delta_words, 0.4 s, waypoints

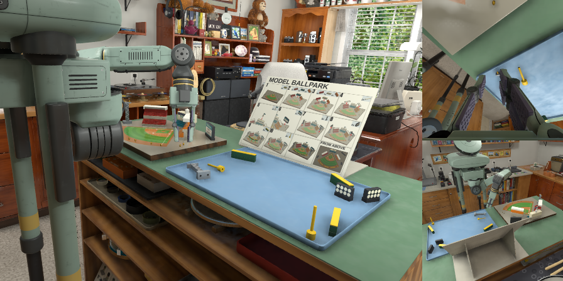R -73 257 936, 5 95 -31, 99 0 17, 28. Base. Camera 349, 1 27 96, 100 -5 0

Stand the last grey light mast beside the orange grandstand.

R right 45 down 33 near 69 tipnear 4 ccw 13 tipright 1
